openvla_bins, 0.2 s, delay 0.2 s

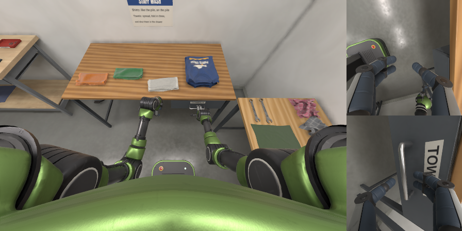R 231 -54 1089, 0 -48 87, 0 -87 -48, 37, tips 0 -27 145, 12 27 146, -12 26 146. L -109 -33 870, 0 41 91, 39 -84 38, 34, tips 0 26 146, 12 -25 147, -12 -25 146. Base. Head 0 63. Camera 1663, 0 -45 -89

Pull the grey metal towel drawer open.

128 126 131 128 128 128 62 128 127 128 128 127 129 128 128 129 128 128 128 128 128 128 68 128 128 128 128 128 128 128 128 128 128 128 128 128 128
